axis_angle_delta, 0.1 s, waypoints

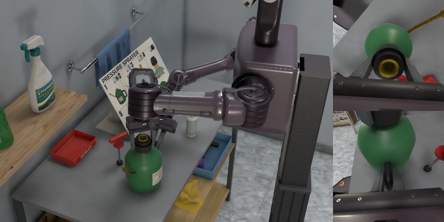R 424 -76 890, 18 73 -66, 97 -23 0, 16. L 448 10 973, 0 0 -100, 87 49 0, 65. Base. Camera 77 1443 2220, 16 -79 -60, -98 -20 1

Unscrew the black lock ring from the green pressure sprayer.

right position: -0.1 0.0 0.0; rotation: -0.74 0.61 -0.29 0.5; gripper: 0.0
left position: 0.2 0.2 0.0; rotation: 0.00 0.00 1.00 31.9; gripper: 5.6
base: 0.0 0.0 0.0
